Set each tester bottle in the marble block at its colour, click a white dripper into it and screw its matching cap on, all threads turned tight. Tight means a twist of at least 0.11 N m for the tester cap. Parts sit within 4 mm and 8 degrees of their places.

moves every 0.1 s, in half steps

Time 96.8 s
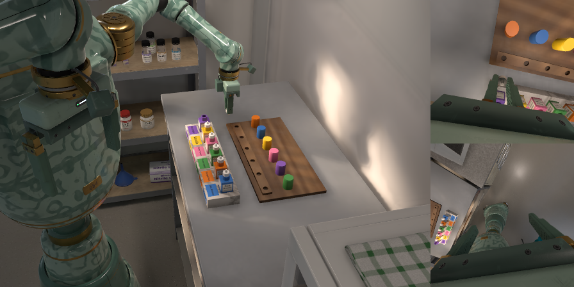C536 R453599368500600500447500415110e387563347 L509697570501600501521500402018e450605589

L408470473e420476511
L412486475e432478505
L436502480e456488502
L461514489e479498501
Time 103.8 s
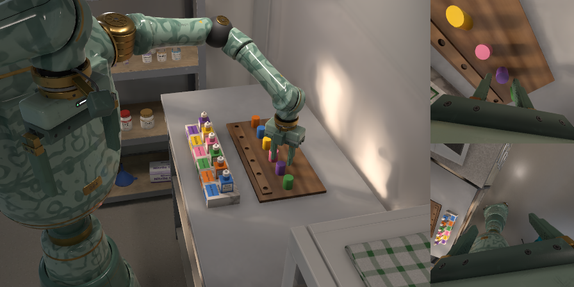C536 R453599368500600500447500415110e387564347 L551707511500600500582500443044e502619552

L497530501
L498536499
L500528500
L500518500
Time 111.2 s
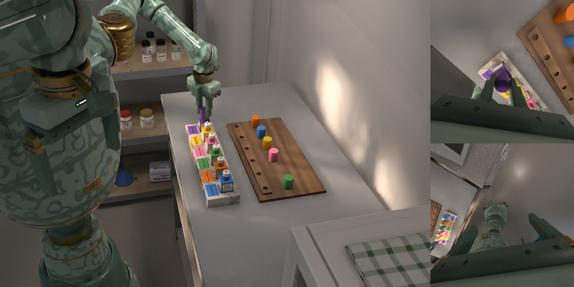C536 R453600368500600500447500415110e387564347 L490698564500600500569500428029e435604590

L500500500500612500500
L500500500500612500500e497508501
L498500499501614498500
L498500499499612497500e494508499
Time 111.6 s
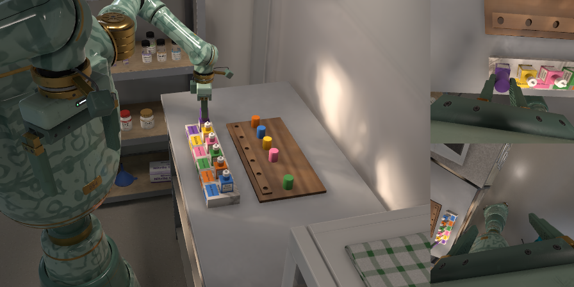C536 R453599368500600500447500415110e387563347 L490698564500600500494500400029e435605590

L501500498500614500500
L501500498500612500500e500506500
L501500498498614499500e493510501
L498500499498614499500
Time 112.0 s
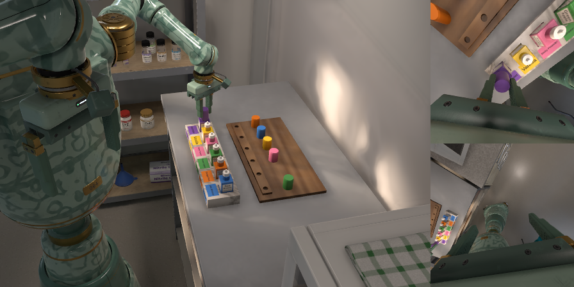C536 R453599368500600500447500415110e387564347 L490698564499600500422500437029e434607590

L498500499499614497500e494508499
L498500499499614497500
L498500499500612500500e496508500
L500500500500612500500
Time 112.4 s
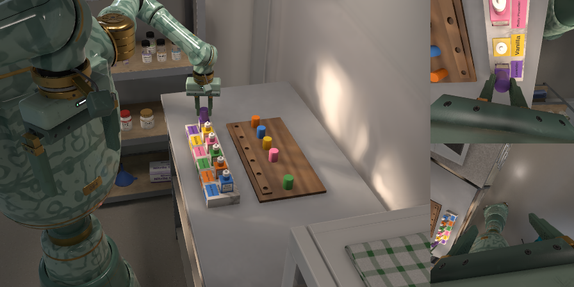C536 R453599368500600500447500415110e387564347 L490698564500600501401500515029e433607590

L500500500498614499500e496506500
L498498499498614499500e494510499
L498500499499614497500
L500500500499612497500e496502500
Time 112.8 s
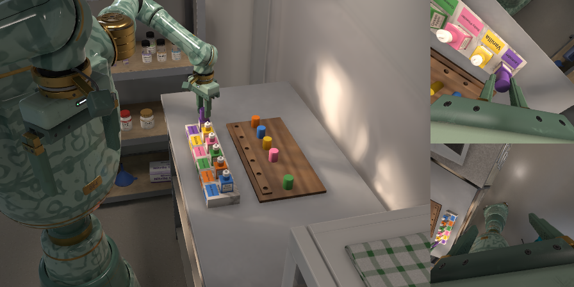C536 R453599368500600500447500415110e387563347 L490698564500600500445500583029e433608590

L500498500500614500500e496508500
L500498500500612500500
L500500500498610499500e496504500
L500500500498590499500e496506500
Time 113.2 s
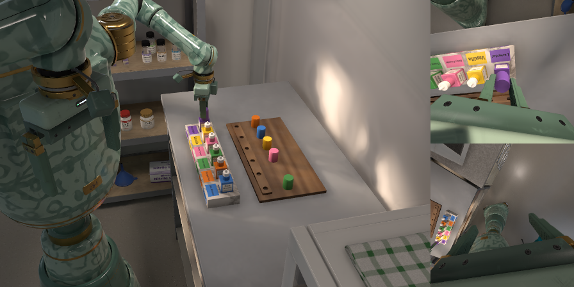C536 R453599368500600500447500415110e387563347 L490698564500600500523500597029e432609590

L500498500500562500510
L500498500500514500508
L501498498500466500500e500500500
L501500498500424500500e500502500
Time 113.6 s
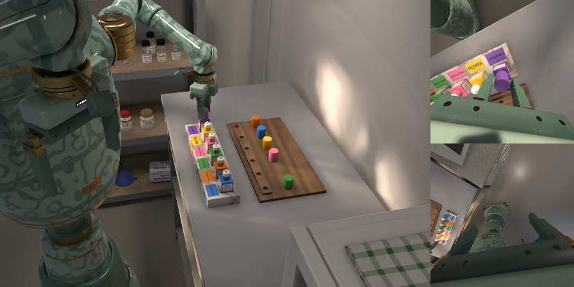C536 R453600368500600500447500415110e387564347 L490698564500600500537500593037e432609590

L500500500500398500500e500500500
L500500500500388500500
L500500500500388500500e502494501
L498500499499386502500e500500500
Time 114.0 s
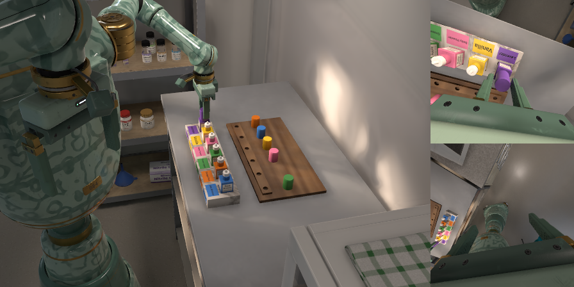C536 R453599368500600500447500415110e387564347 L491698564500600500461500592037e433609590

L497500501499384502500
L499498502500384500500e503496499
L500498500500386500500
L500500500499386502500e502496501
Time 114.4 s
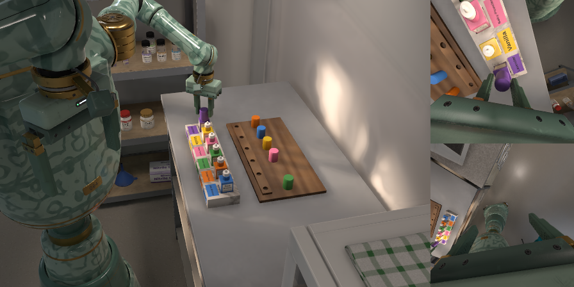C536 R453599368500600500447500415110e387564347 L490698564500600500406500533037e433608590

L500500500499386502500e504498500
L500500500501386503500e504500500
L498500499501388503500
L498500499500386500500e503496499
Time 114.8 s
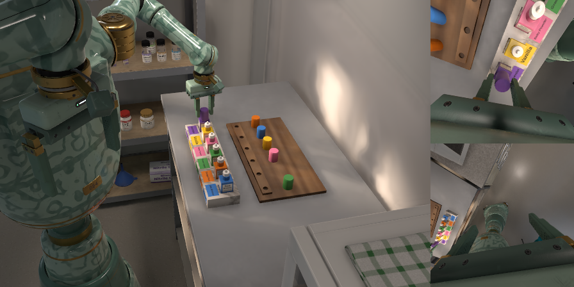C536 R453600368500600500447500415110e387564347 L490698564499600500412500452037e434607590

L500498500500384500500
L500498500500386500500e503498499
L500500500499386502500
L500500500499386502500e502496501
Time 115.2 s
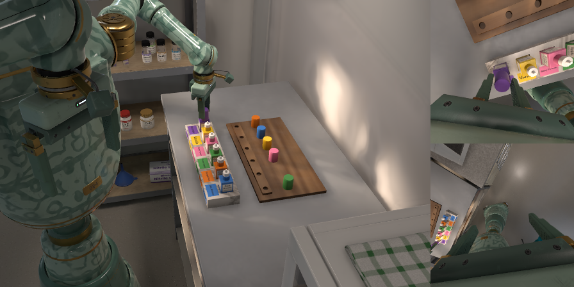C536 R453600368500600500447500415110e387564347 L490698564500600500477500403037e435605590

L500500500500390500500e500500500
L500500500500410500500
L498498499500438500488
L500498500500486500500e500500500
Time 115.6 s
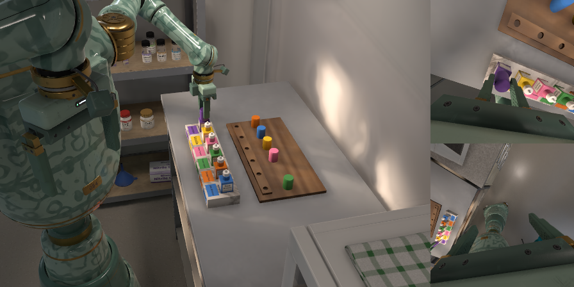C536 R453599368500600500447500415110e387564347 L490698564500600500541500409030e435604590

L499500502500536500500
L499500502500576500500e496508500
L498500499500602500494
L500500500500614500500e497506501
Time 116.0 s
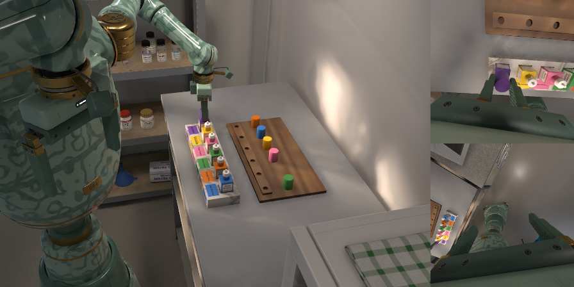C536 R453600368500600500447500415110e387564347 L490698564500600500495500400030e435605590

L500500500501612498500
L500500500501612498500e496508500
L500500500501614498500
L500500500500614500500e497504501
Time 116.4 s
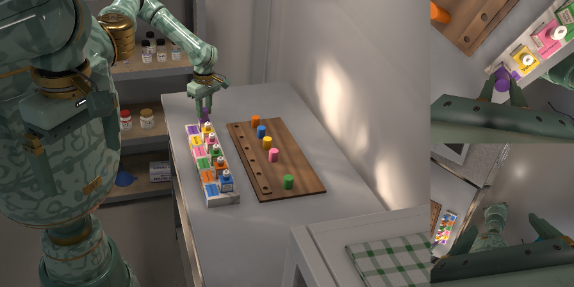C536 R453600368500600500447500415110e387564347 L490698564500600500423500436030e434606590

L500500500501614498500e496506500
L500500500499616497500e491510500
L500500500499614497500
L500500500499614497500e496502500
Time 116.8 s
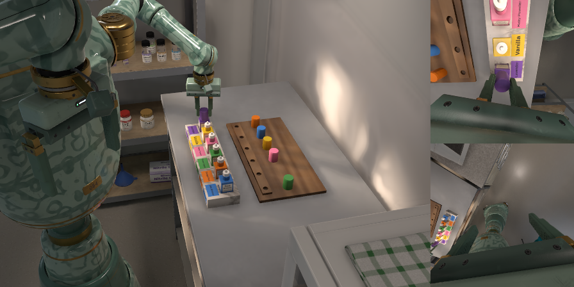C536 R453599368500600500447500415110e387563347 L490698564500600500401500514030e434607590

L500500500501614498500e496506500
L500500500501614498500e494512499
L500500500498614499500
L500500500498616499500e496504500
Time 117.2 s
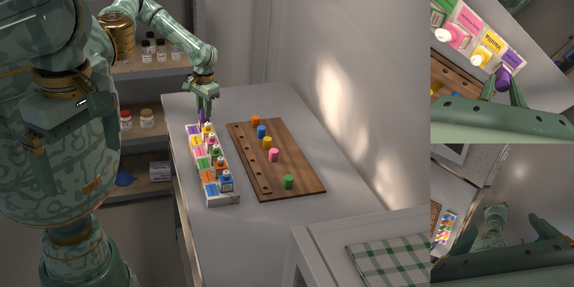C536 R453600368500600500447500415110e387564347 L490698564500600501444499583030e433608590

L501500498498614499500e493506501
L501500498499616497500e494510499
L501500498498612499500e493506501
L501500498498592499500
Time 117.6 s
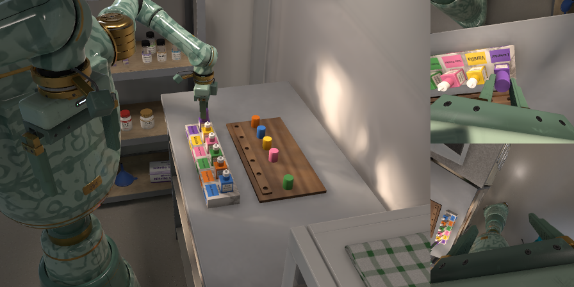C536 R453599368500600500447500415110e387563347 L490699564500600501523499597030e433610590

L500500500498566499500e496504500
L500498500498536499500
hold
hold
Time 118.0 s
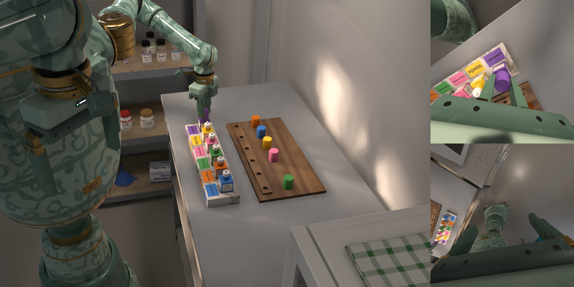C536 R453599368500600500447500415110e387563347 L490698564500600500552500585030e432610590

hold
hold
L499500497
hold
hold
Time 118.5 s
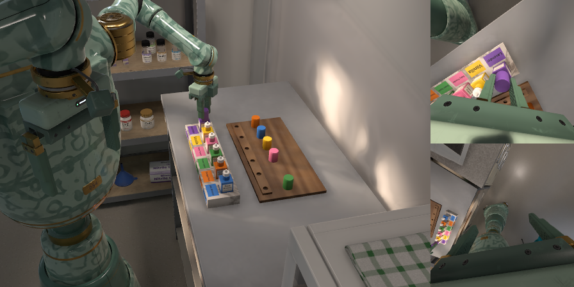C536 R453599368500600500447500415110e387563347 L490699564500600500552500585030e432610590

L499498497
hold
hold
L501498498500478500510
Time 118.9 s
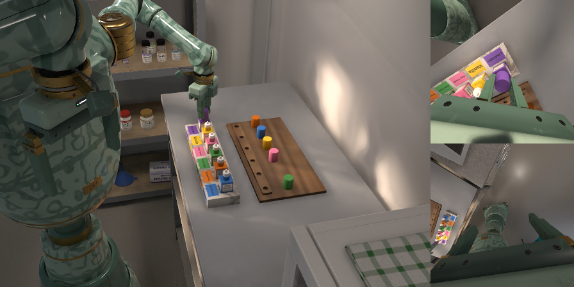C536 R453599368500600500447500415110e387563347 L490698564500600500551500586030e432610590

L501498498500450500507e500502500
L500500500500420500500
L499500502500398500500e500498500
L499500502500390500500
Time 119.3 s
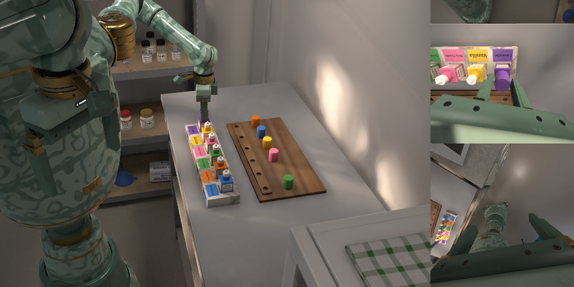C536 R453600368500600500447500415110e387564347 L490698564500600501491499600037e433609590

L500500500500386500500e500500500
L500498500499386502500
L500498500499386502500e502496501
L498500499500388500500e503500499
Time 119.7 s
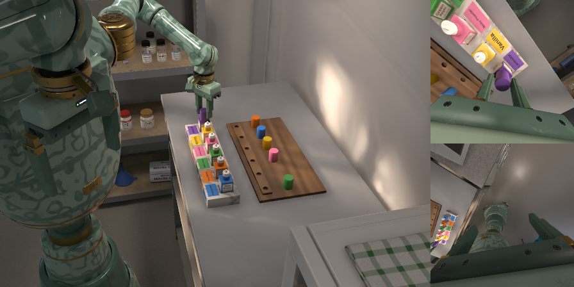C536 R453599368500600500447500415110e387564347 L491698564500600500421500561037e433608590

L498500499500388500500
L500500500500386500500e504494500
L500500500499386502500e503500499
L500500500499386502500e503502499
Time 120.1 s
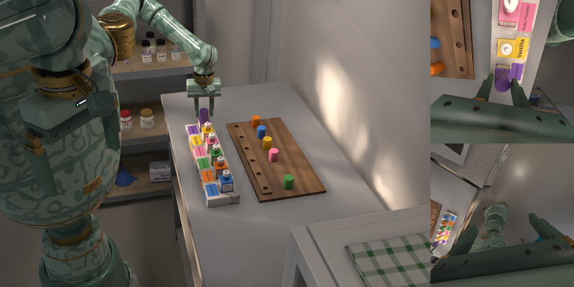C536 R453600368500600500447500415110e387564347 L490699564500600500402500482037e434608590

L500498500500386500500
L500498500502386501500e504496500
L498500499499388502500
L500500500499388502500e502496501
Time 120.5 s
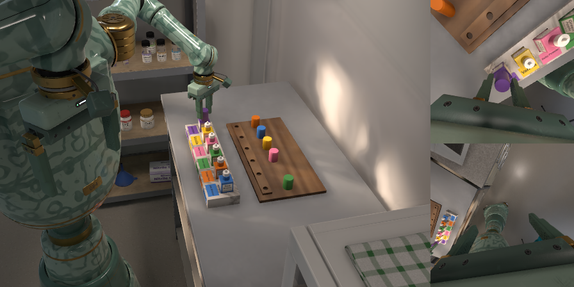C536 R453599368500600500447500415110e387564347 L490698564500600500447500415037e434607590

L500500500499386502500e502496501
L500500500500386500500e500500500
L498500499500390500500
L498498499500408500500e503496499
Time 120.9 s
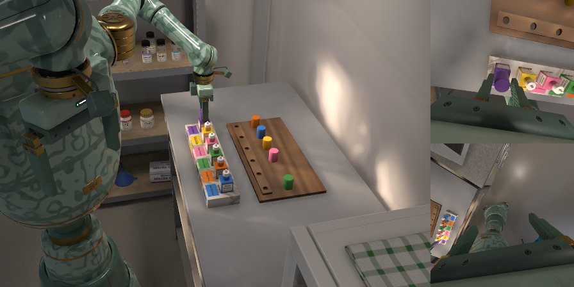C536 R453599368500600500447500415110e387564347 L490699564500600500524500403037e435606590

L500498500499440502488
L499500502500488500500
L499500502500534500500e498506499
L500500500500576500500
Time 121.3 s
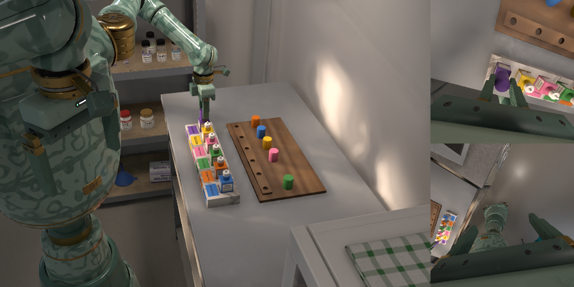C536 R453600368500600500447500415110e387564347 L490698564500600500523500403030e435606590

L500500500500600500494e497504501
L500500500501610498500
L500500500501612498500e496508500
L500500500501614498500
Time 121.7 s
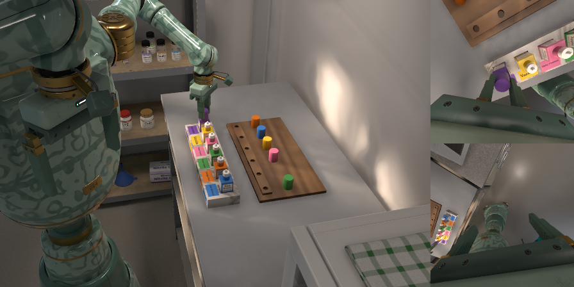C536 R453600368500600500447500415110e387564347 L490698564500600500446500416030e435606590

L500500500500614500500e497504501
L500500500500614500500e497504501
L500500500498612499500e496508500
L501500498499612497500
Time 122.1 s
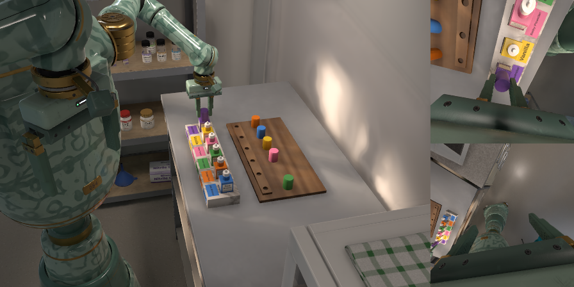C536 R453599368500600500447500415110e387563347 L490699564499600500401499483030e434607590

L501500498499614497500e496504500
L501500498499614497500e494510499
L500500500498612499500
L500500500499612497500e494508499
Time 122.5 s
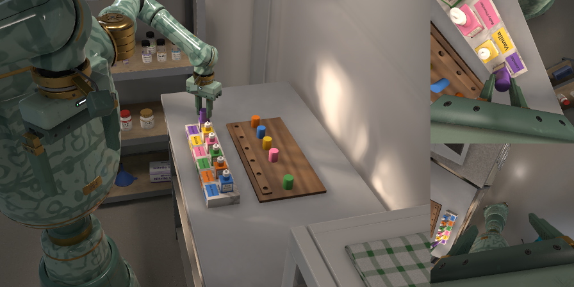C536 R453599368500600500447500415110e387564347 L490699564499600500421499562029e434608590

L501500498499612497500
L501500498499612497500e496504500
L501500498498606499500e493506501
L501500498498584499500
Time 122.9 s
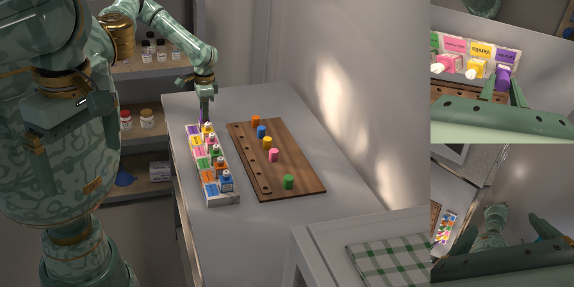C536 R453599368500600500447500415110e387564347 L490699564499600501488499599030e433609590

L501500498498556499500
L501500498498534499500e496506500
L501498498498520499500
L501500498499512497500
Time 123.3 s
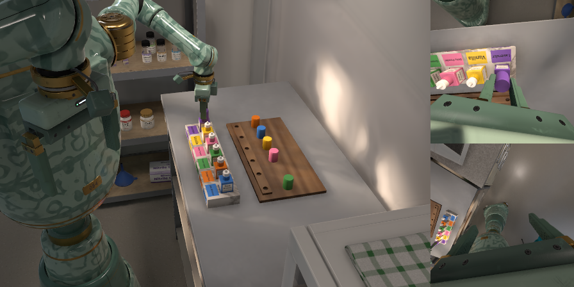C536 R453599368500600500447500415110e387564347 L490699564499600500510500599029e433609590

hold
hold
L501500498500500500511
hold
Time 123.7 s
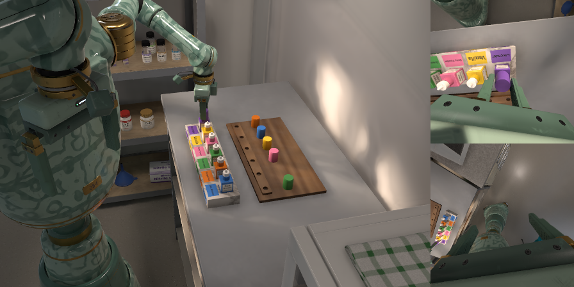C536 R453599368500600500447500415110e387564347 L490699564500600501511499599040e433609590

hold
L500498500
hold
hold
hold
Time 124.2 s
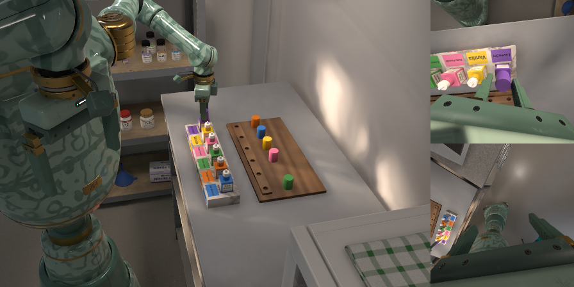C536 R453599368500600500447500415110e387564347 L490699564500600501511499599040e433609590

hold
hold
L499500502
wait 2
L500500500
hold
L500496500500498500500
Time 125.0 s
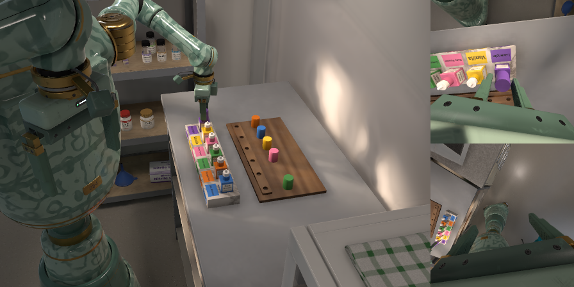C536 R453599368500600500447500415110e387564347 L490699564500600501511499599040e433609590

L500470500500480500500
L506446496500456500504e491478500
L531446487499426502500e522480500
L562460476499406502500e561484500
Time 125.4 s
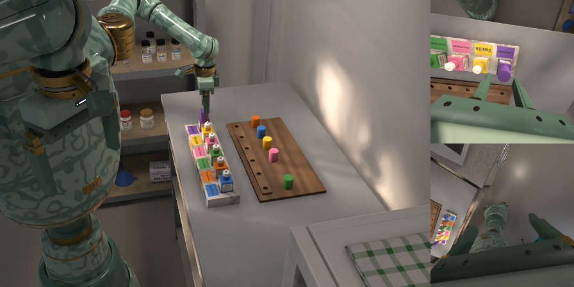C536 R453599368500600500447500415110e387564347 L493690563500600500481500598044e433606590

L582482468499396502500e588488496
L587502466500394500500e599498488
L585516465500394500500e600508480
L584520464500394500500e600512473
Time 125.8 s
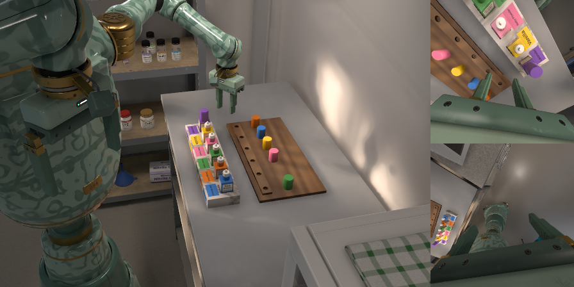C536 R453600368500600500447500415110e387564347 L511690556500600500418500557044e453605588

L584526464500394500500e592512469
L584530467500392500500e591514463
L582534468500394500500e585518458
L579536469500398500500
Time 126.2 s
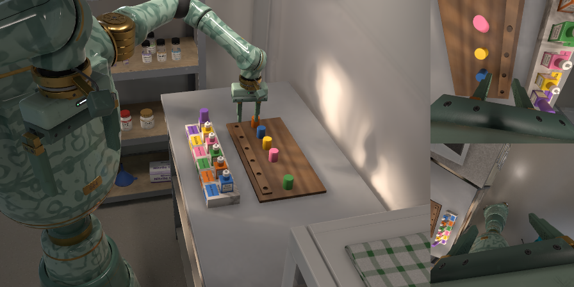C536 R453599368500600500447500415110e387564347 L529696549499600500402499482044e473608581

L571540471500416500500
L562540476501438498500
L544536484501466498500
L524530492
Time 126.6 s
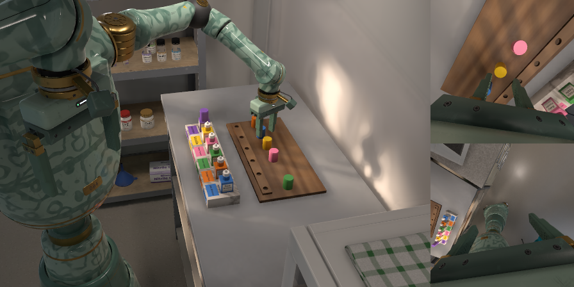C536 R453600368500600500447500415110e387564347 L542704544499600500420499440044e487613571

L510516498
hold
hold
hold
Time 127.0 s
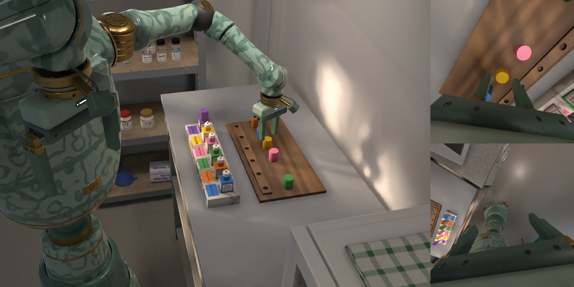C536 R453599368500600500447500415110e387564347 L544707544500600500420500440044e488613569

hold
L500516500
L499530502
L499534502
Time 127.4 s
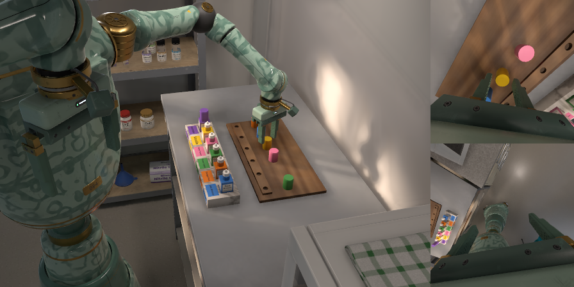C536 R453599368500600500447500415110e387564347 L544711544500600500420500440044e489614568

L500528500
L498518499
L497510501
hold
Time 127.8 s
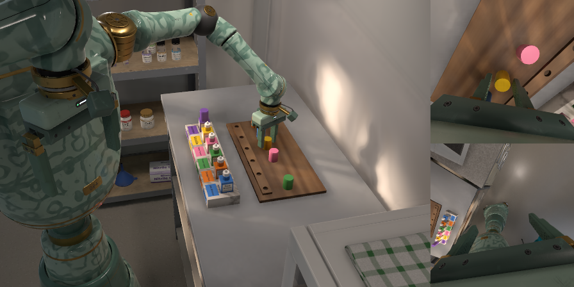C536 R453599368500600500447500415110e387564347 L544715544500600500420500440044e491616567

L500500500
L500498500500500500481
hold
hold
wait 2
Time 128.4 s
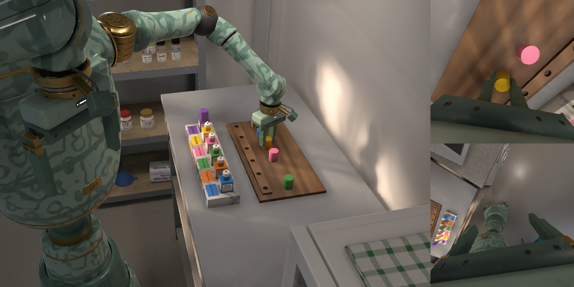C536 R453599368500600500447500415110e387564347 L544714544500600500420500440030e491616567

hold
hold
L500500500500500500494
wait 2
L490474502500478500500
L479450502500452500500
L459438506499426502500
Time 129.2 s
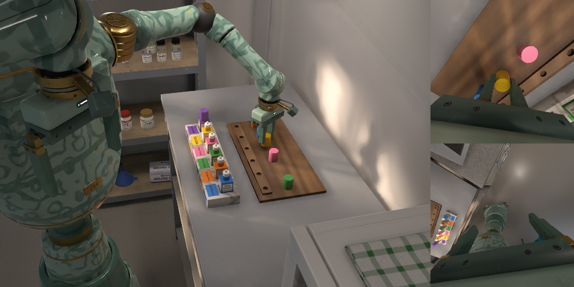C536 R453600368500600500447500415110e387564347 L542710544500600500431500427029e488614570

L443438506499406502500
L431444507499396502500
L427450507501394503500
L422458507500394504500e433482542
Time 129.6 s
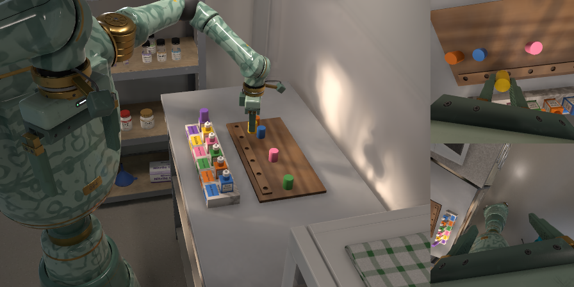C536 R453599368500600500447500415110e387564347 L529698545501600500496500400029e475608580

L419462508499392502500e426486539
L417466509499394502500
L414470510498394504500
L412474509498394504500e427474523
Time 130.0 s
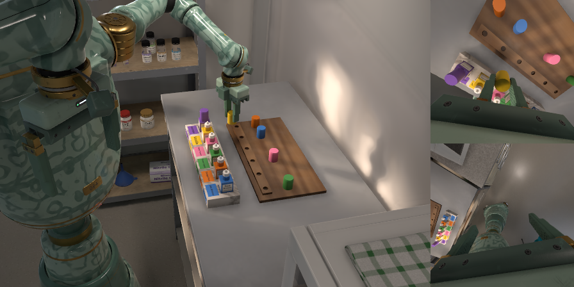C536 R453599368500600500447500415110e387564347 L511690547501600500568500427029e459604586

L415482508499398502500e427476519
L424496508501414503500e442480513
L436510507501438503500
L464522504499466502500
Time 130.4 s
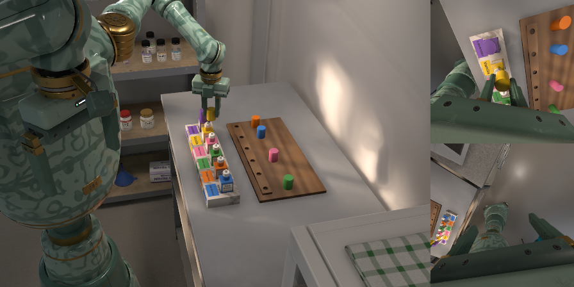C536 R453599368500600500447500415110e387564347 L495689548500600500598500479029e447600589

L487526503
L499518502
L500506500
hold
